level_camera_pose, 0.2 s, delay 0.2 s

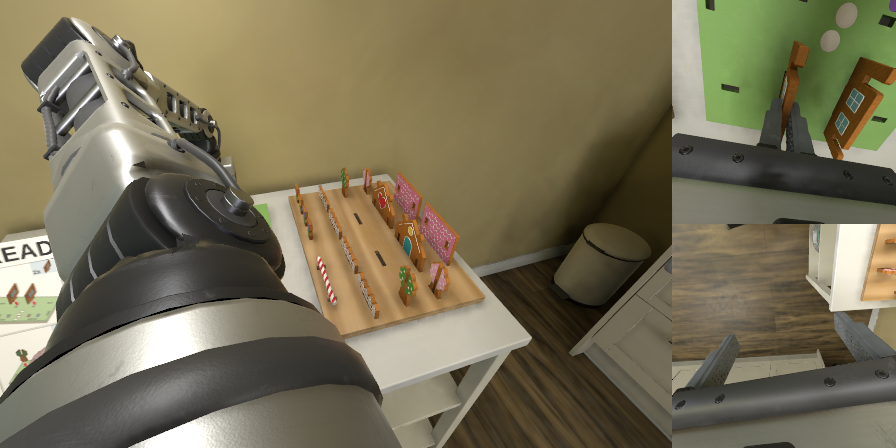R 305 172 113, 0 100 0, -44 0 90, 110. L -287 433 602, 0 100 0, -96 0 -28, 7. Base. Head 64 39. Camera 519, 0 63 78, 100 0 0
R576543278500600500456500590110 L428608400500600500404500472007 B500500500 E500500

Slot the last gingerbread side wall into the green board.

L428610400501600500404501472000
